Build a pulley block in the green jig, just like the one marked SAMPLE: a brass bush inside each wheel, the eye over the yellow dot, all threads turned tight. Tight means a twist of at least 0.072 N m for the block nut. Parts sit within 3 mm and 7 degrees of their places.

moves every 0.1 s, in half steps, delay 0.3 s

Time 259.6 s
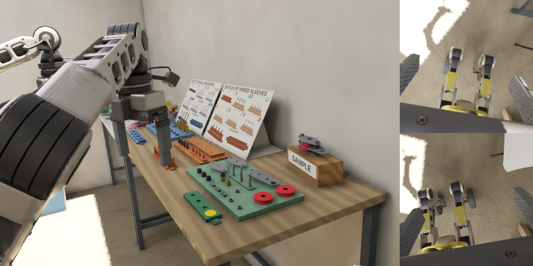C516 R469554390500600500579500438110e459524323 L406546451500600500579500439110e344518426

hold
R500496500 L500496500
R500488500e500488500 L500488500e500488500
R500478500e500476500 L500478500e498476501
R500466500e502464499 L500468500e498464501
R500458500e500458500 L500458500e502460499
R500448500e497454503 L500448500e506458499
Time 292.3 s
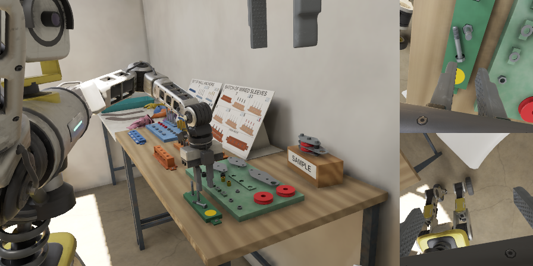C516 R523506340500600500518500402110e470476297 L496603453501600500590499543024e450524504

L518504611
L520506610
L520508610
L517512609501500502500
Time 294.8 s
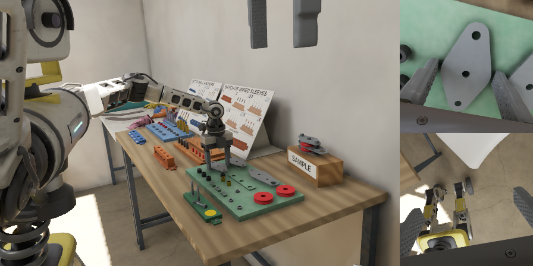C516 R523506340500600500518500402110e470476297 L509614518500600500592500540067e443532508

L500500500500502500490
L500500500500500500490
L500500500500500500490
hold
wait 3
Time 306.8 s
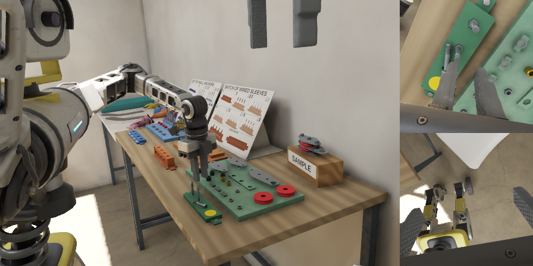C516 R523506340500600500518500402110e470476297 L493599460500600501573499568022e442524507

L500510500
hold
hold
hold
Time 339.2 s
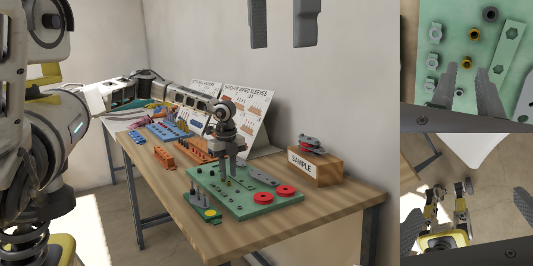C516 R523506340500600500518500402110e470476297 L516608480500600500592500539024e451530504

L498526501
L499532503
L501530502
L500520500
L499512498
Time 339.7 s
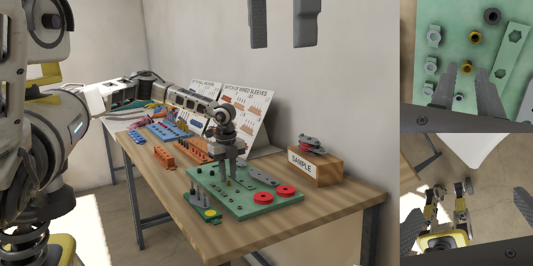C516 R523506340500600500518500402110e470476297 L515611480500600500592500539024e451531504

hold
hold
L500500500500500500476
hold
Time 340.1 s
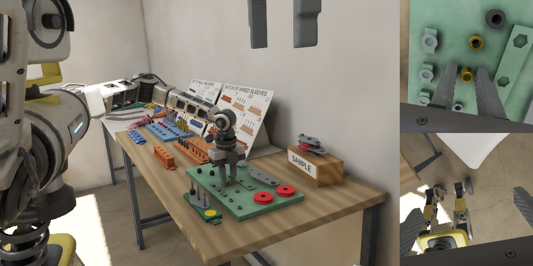C516 R523506340500600500518500402110e470476297 L515615480500600500592499539024e452533503

hold
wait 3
L496488495e498490501
L488476488e489484505
L468466473e476482511
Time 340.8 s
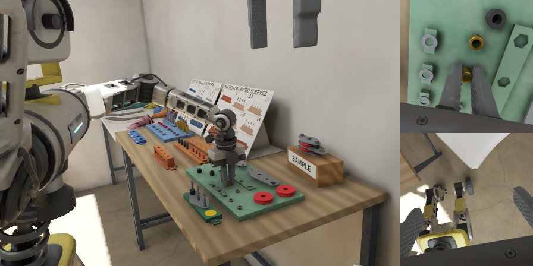C516 R523506340500600500518500402110e470476297 L515615480500600500592499539013e452533503

L448462460e465482514
Re500500500 L440460451e463482515
L434464447
L435470444
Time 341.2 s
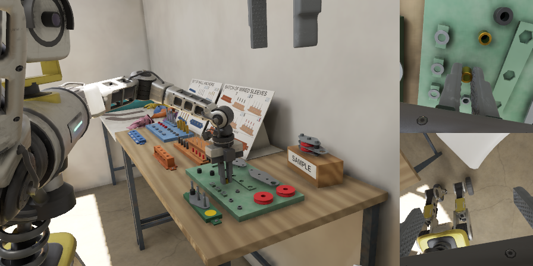C516 R523506340500600500518500402110e470476297 L512611477501600500592499539013e450531505

L436478448
L453486460
L469498475
L485508487
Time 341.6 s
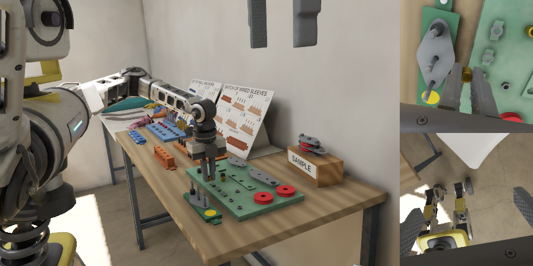C516 R523506340500600500518500402110e471476297 L498603467501600501592499539013e442528508

L496512495
hold
L500504500
hold
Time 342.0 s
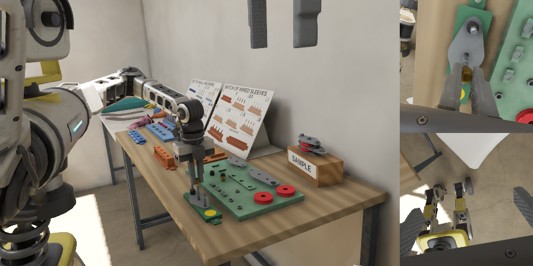C516 R523506340500600500518500402110e471476297 L490602461500600500592499540013e440528509

hold
hold
L503502501
L503506501
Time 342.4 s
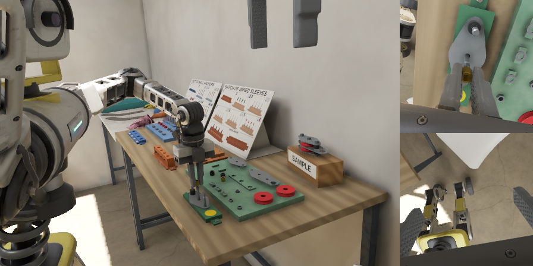C516 R523506340500600500518500402110e470476297 L490603461500600500592500539013e440528509

L500510500
L498510501
L500510500
hold
hold
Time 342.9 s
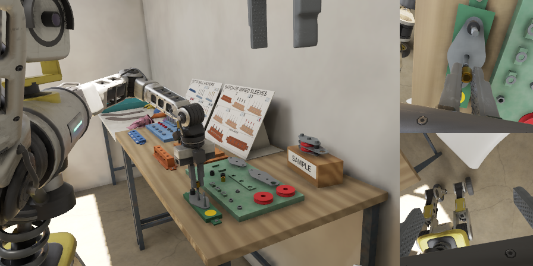C516 R523506340500600500518500402110e470476297 L490605461500600500592500539013e441529509

L500500500
hold
L500502500
L500510500
L500518500
L500530500
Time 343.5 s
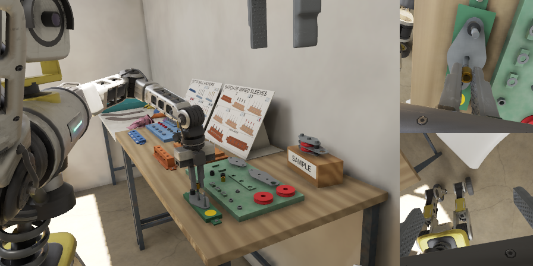C516 R523506340500600500518500402110e470476297 L490606461500600500592500539013e441529508

L500536500
L500534500e508504498
L500524500
L500514500
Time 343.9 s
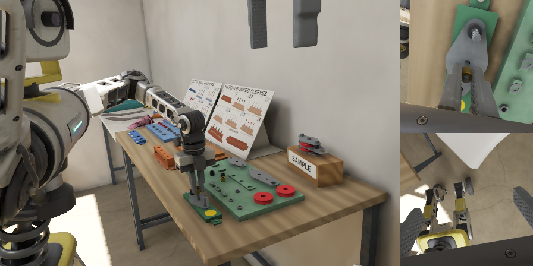C516 R523506340500600500518500402110e470476297 L490611461500600500592500539013e442530508

L500508500500500500510
hold
L500500500
hold
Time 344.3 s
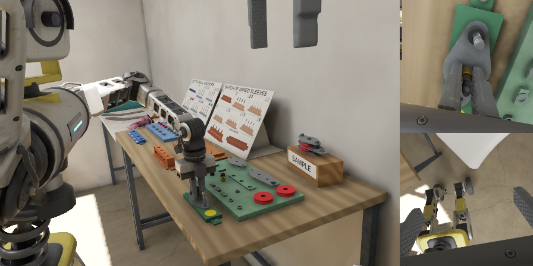C516 R523506340500600500518500402110e470476297 L490615461500600500592500540013e444532508

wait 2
L500480500
L500460500
L502444499
L508438498
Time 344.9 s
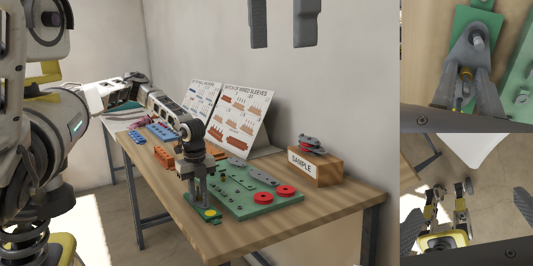C516 R523506340500600500518500402110e470476297 L490615461500600500592500539023e444532508

L535454495
L567476489500500500540
L594490483500500500540e580486463
L606498482500500500536e584492457
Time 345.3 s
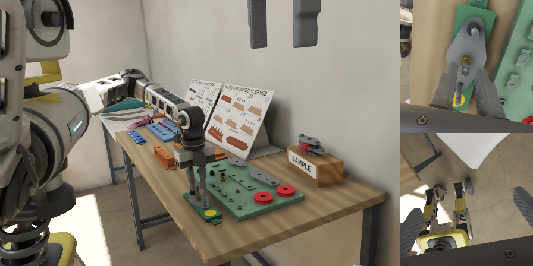C516 R523506340500600500518500402110e470476297 L491605461501600500592499539023e441528508

L611502482500500500500e583502451
L609508483e583506442
L609514483
L603518484
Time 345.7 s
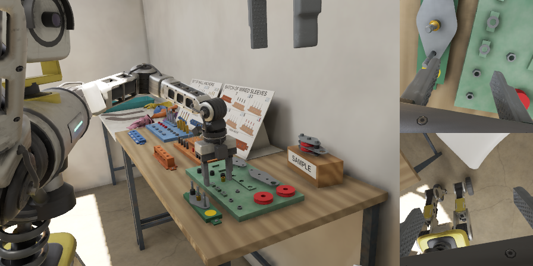C516 R523506340500600500518500402110e470476297 L509601457500600500592500540063e456526501

L577520486
L549522493
L523520498
L509516500
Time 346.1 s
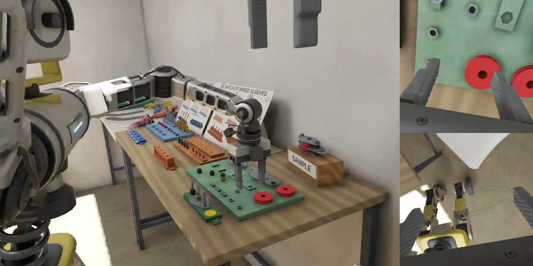C516 R523506340500600500518500402110e470476297 L532604453500600500592500540064e472529487

hold
hold
hold
L497512503
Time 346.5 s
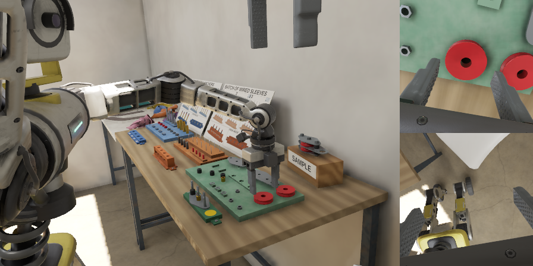C516 R523506340500600500518500402110e470476297 L539608452500600500592500540064e477532482

L495526504
L495534503
L498532501
L500522500
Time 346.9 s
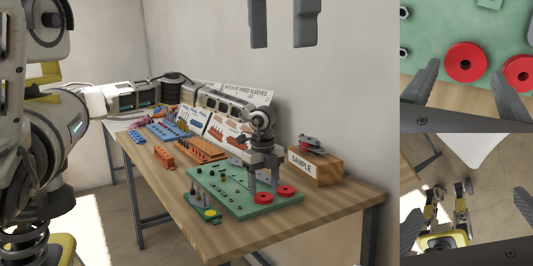C516 R523506340500600500518500402110e470476297 L538610452500600500592500540064e477533482

L500512500
hold
hold
L500500500500500500460
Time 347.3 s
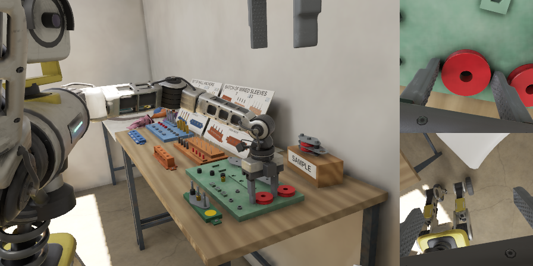C516 R523506340500600500518500402110e470476297 L538615452500600500592500540064e477536482

L500500500500500500460
L500500500500500500460
L500500500500500500490
L500500500500500500490
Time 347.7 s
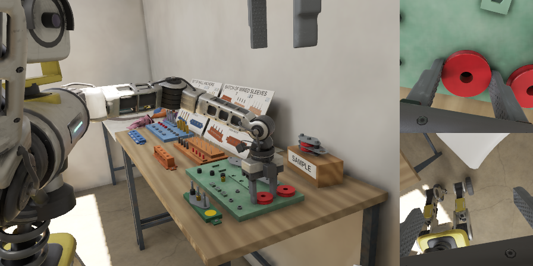C516 R523506340500600500518500402110e470476297 L538615452500600500592500540054e477536482

L500500500500500500490
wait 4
L490490502
L473478504
L447468509
L423464514
L407464514
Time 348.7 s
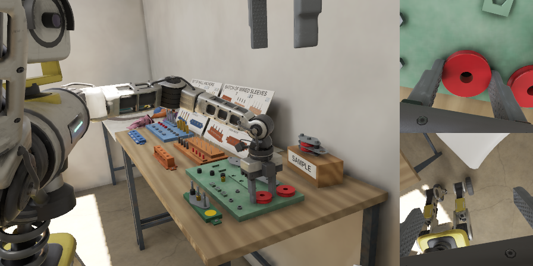C516 R523506340500600500518500402110e470476297 L537614452500600500592500540054e476536482

L403466514e429472557
L401470515e425476552
L401474515e422482547
L401480515e422490540
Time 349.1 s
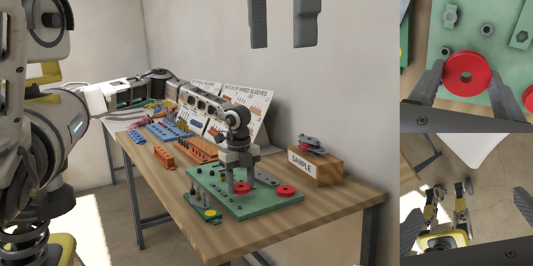C516 R523506340500600500518500402110e471476297 L522608455501600500592499540054e466530494

L406486515
L428496511
L453506508
L478512504
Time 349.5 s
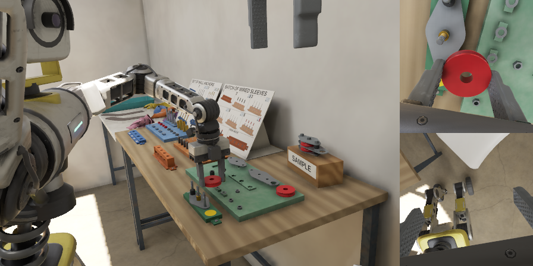C516 R523506340500600500518500402110e471476297 L502602459501600500592499540054e450526504

L492512502
L500508500
hold
hold
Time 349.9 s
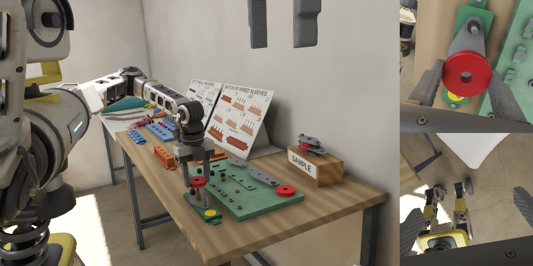C516 R523506340500600500518500402110e471476297 L490603461500600500592500540054e440527508

hold
L500508500
L500518500
L498526501
L500530500
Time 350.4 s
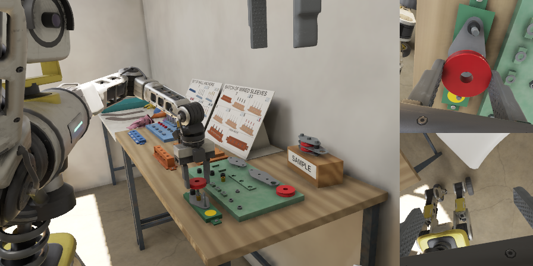C516 R523506340500600500518500402110e470476297 L490604461500600500592500540054e441528508

L500528500
L500524500
L500516500
L500512500
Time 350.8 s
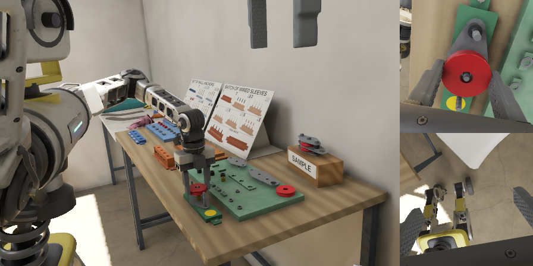C516 R523506340500600500518500402110e470476297 L490609461500600500592500540054e442529508

L500510500
L500510500
hold
hold
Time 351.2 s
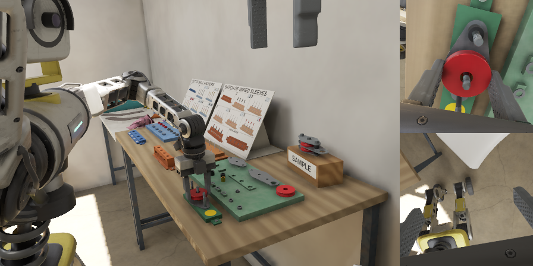C516 R523506340500600500518500402110e470476297 L490613461500600500592500540054e443531508

hold
L500506500
L500510500
L500510500
L501506502500500500510
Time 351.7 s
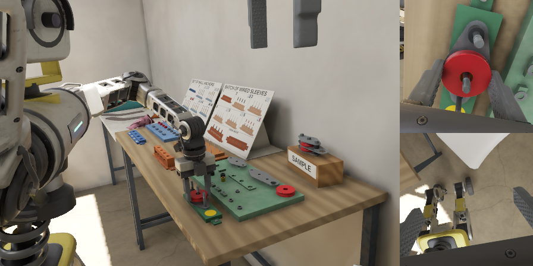C516 R523506340500600500518500402110e470476297 L490614461500600500592500540054e443531508

L500504500500500500509
hold
L500500500
hold
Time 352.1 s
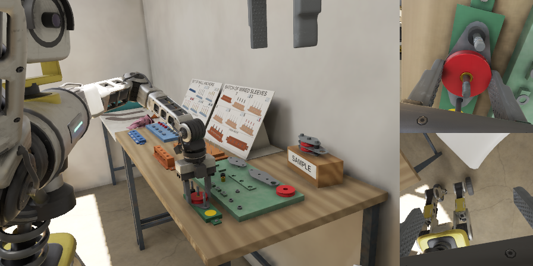C516 R523506340500600500518500402110e470476297 L490616461500600500592500540059e444532508

hold
L500482500
L500462500
L500442500
L502436504e484474503
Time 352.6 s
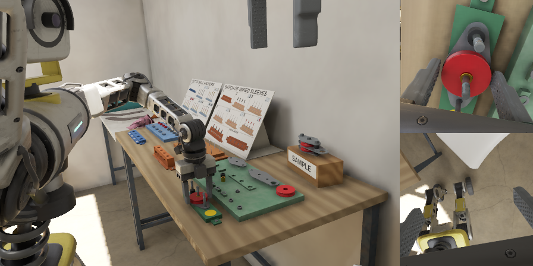C516 R523506340500600500518500402110e470476297 L490616461500600500592500540063e444532508

L506450528e475480507
L514472555500500500463e470494507
L520490581e467502509
L523498597e470508507
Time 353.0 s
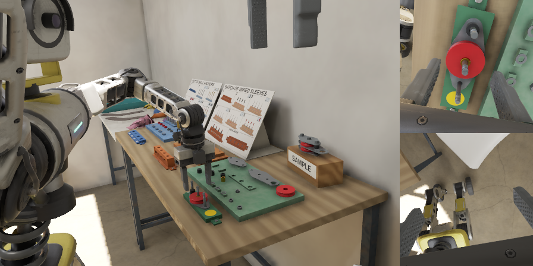C516 R523506340500600500518500402110e470476297 L491604462501600500592499539063e440528508

L524502605e478506506
L524508605e490508502
L525512603e500506500
L525516597500500500500e508506498
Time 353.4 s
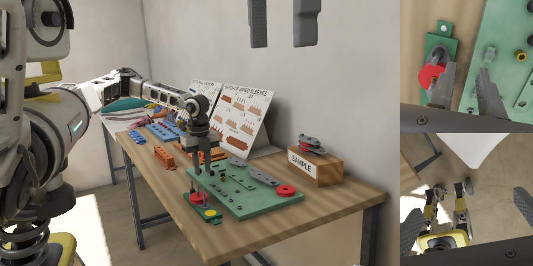C516 R523506340500600500518500402110e471476297 L496601480500600500592500540026e434528511

L518518573
L512518545
L506516522
L503514507
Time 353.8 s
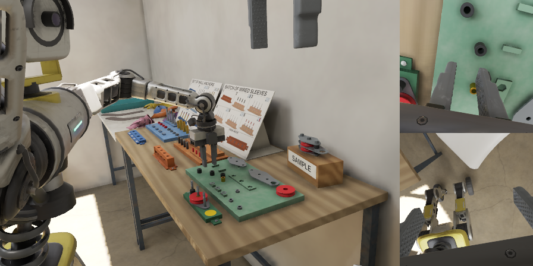C516 R523506340500600500518500402110e470476297 L502604501500600499592500540026e433529511

L500510500
hold
hold
hold
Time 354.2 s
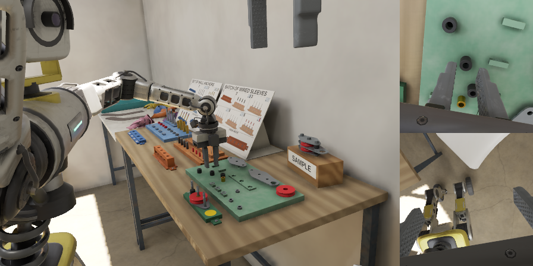C516 R523506340500600500518500402110e470476297 L503608505500600500592500540026e434530511

L500512500
L500524500
L500532500
L499530498
L499520498
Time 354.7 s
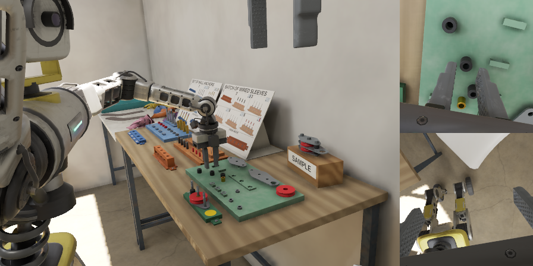C516 R523506340500600500518500402110e470476297 L503608505500600500592500540026e434531510

L500512500
hold
hold
L500500500500500500474
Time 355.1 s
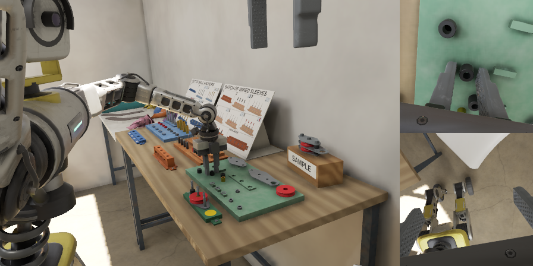C516 R523506340500600500518500402110e470476297 L503614504500600500592500540026e436532510

hold
hold
hold
hold
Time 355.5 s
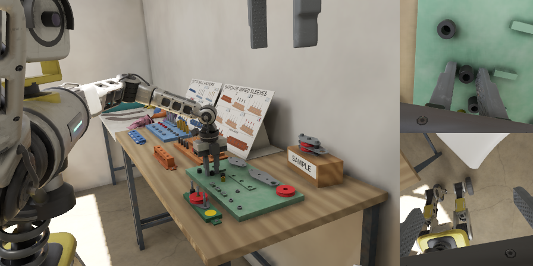C516 R523506340500600500518500402110e470476297 L503615504500600500592500540024e436533510

hold
L499488494
L499474483
L495464456
L492462431
L491464414e505484497
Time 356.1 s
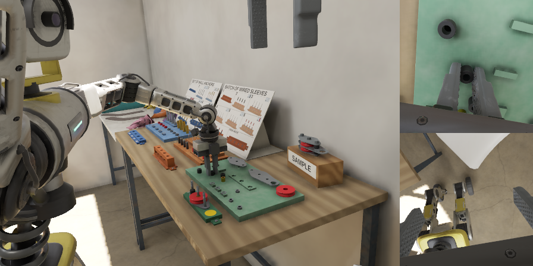C516 R523506340500600500518500402110e470476297 L503614504500600500592500540016e436532510

L490472408e514484496
L490476406e517484494
L489480404
L489484404
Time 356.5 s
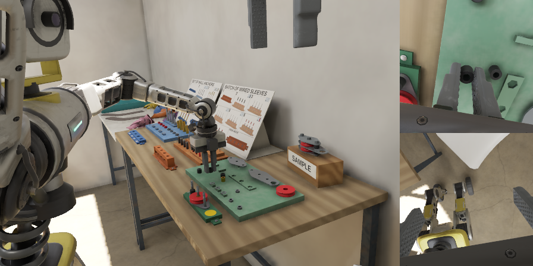C516 R523506340500600500518500402110e470476297 L501606491501600500592499540016e435530510

L491486403
L490492406
L490494412
L493500433
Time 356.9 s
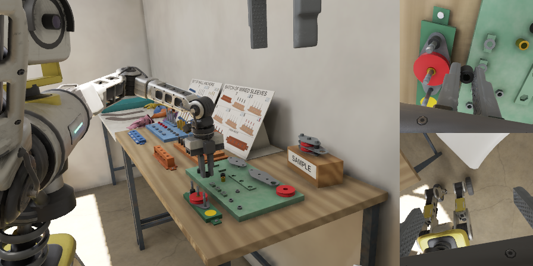C516 R523506340500600500518500402110e470476297 L498602471500600500592499540016e440527509

L495508456
L497512479
L499512494
L500508500
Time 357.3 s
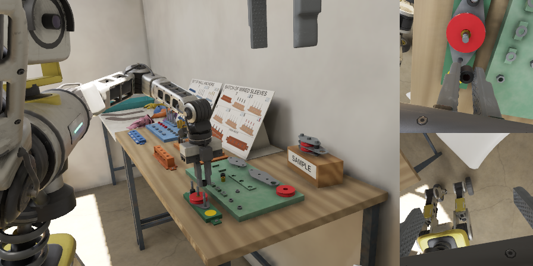C516 R523506340500600500518500402110e470476297 L495601453500600500592500540016e449526504

hold
hold
L501502502
L501504502
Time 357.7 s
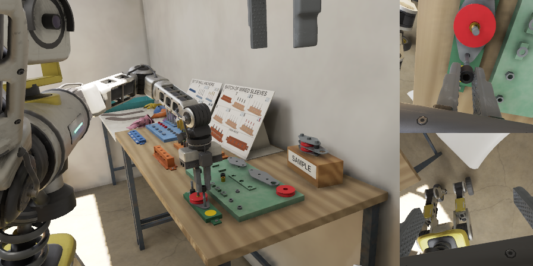C516 R523506340500600500518500402110e470476297 L495603450500600500592500540016e451526503

L500508500
L500510500
L500510500
L500508500
L500506500
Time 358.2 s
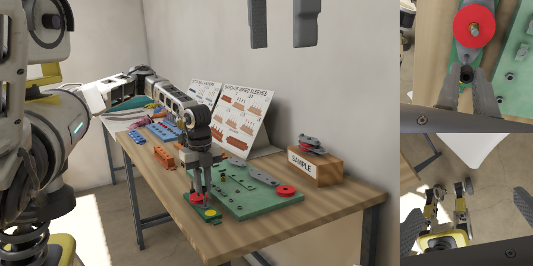C516 R523506340500600500518500402110e470476297 L495604450500600500592500540016e451527503

hold
hold
hold
L500508500
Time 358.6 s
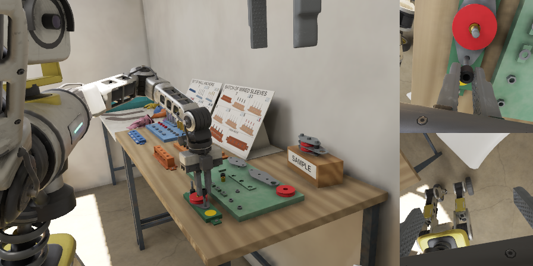C516 R523506340500600500518500402110e470476297 L495606450500600500592500540016e452528503

L500520500
L500532500
L500536500e511510495
L498532501e509506496
L500524500
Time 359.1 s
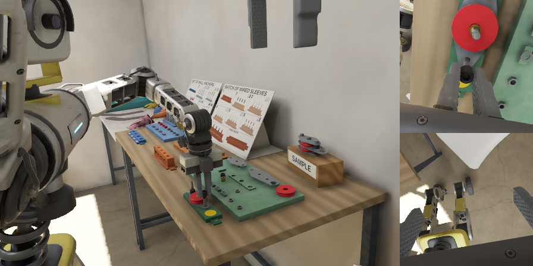C516 R523506340500600500518500402110e470476297 L495607450500600500592500540016e452528503

L500516500
L501508502502500499510
L500502500502500499508
L499500498500500500500
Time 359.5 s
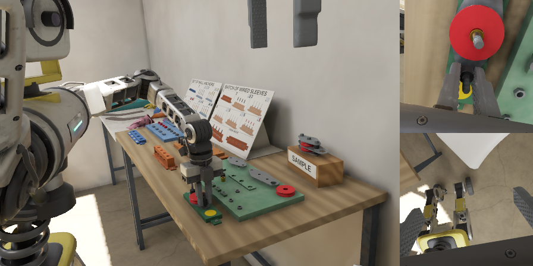C516 R523506340500600500518500402110e470476297 L495614450500600500592500540016e454530502

hold
hold
hold
L500484500
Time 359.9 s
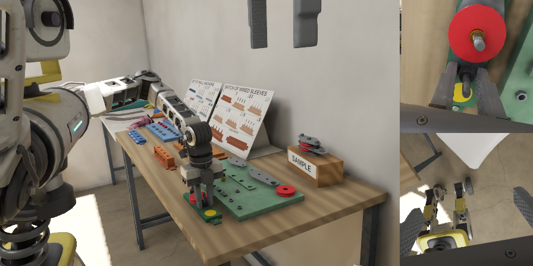C516 R523506340500600500518500402110e470476297 L495615450500600500592500540024e455531502

L500466500
L500446500
L503438503
L517450514
L534472531
